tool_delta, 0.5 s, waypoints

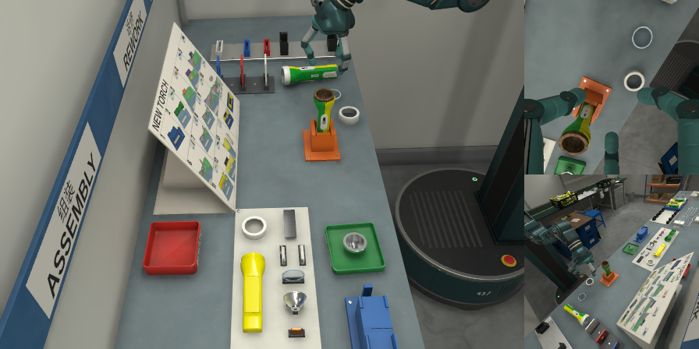R 148 682 1058, 0 100 1, 100 0 -8, 69, tips 0 -43 152, 37 22 152, -37 21 153. Base. Camera 878, -2 72 70, 100 3 0

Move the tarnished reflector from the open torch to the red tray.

R397484499500499479501t500501500i500499500m500500500 B500500500
